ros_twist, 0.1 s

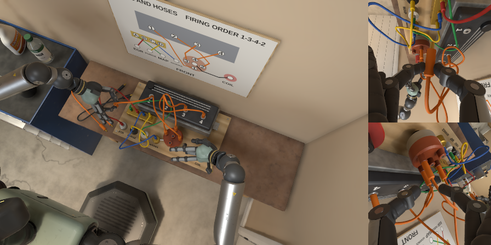R 544 -328 199, 22 74 -64, -76 54 36, 26, tips 0 -22 145, 23 103 129, 0 21 147, -23 101 131. L 565 24 278, 12 -63 -77, 99 5 11, 7, tips 0 13 143, 23 -87 142, 0 -11 146, -23 -78 145. Base. Camera 308 -400 1309, 27 11 -96, 38 -93 0

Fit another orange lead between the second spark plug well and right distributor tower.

right_twist: {linear: {x: 0.009, y: -0.028, z: 0.054}, angular: {x: 0.34, y: 0.34, z: -0.43}}
right_gripper: {position: 0.026}
right_thumb: {thumb_x: 0.000, thumb_y: 0.000, thumb_z: 0.000}
right_index: {index_x: 0.000, index_y: 0.000, index_z: 0.000}
right_middle: {middle_x: 0.000, middle_y: 0.000, middle_z: 0.000}
right_ring: {ring_x: 0.000, ring_y: 0.000, ring_z: 0.000}
left_twist: {linear: {x: 0.000, y: 0.000, z: 0.000}, angular: {x: 0.00, y: 0.00, z: 0.00}}
left_gripper: {position: 0.000}
left_thumb: {thumb_x: 0.000, thumb_y: 0.000, thumb_z: 0.000}
left_index: {index_x: 0.000, index_y: 0.000, index_z: 0.000}
left_middle: {middle_x: 0.000, middle_y: 0.000, middle_z: 0.000}
left_ring: {ring_x: 0.000, ring_y: 0.000, ring_z: 0.000}
cmd_vel: {linear: {x: 0.000, y: 0.000}, angular: {z: 0.00}}
